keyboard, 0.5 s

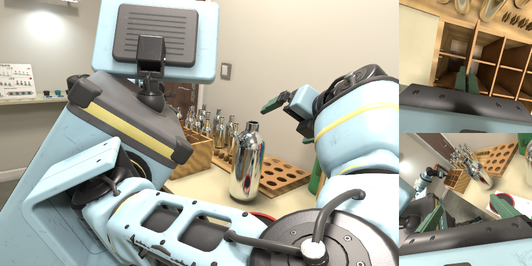R 209 151 558, -22 48 85, 86 50 -5, 110. L -125 385 1206, 25 95 21, 64 0 -77, 3. Base. Camera 542, 2 32 95, 100 -8 0

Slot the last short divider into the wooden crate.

L> f26 x3
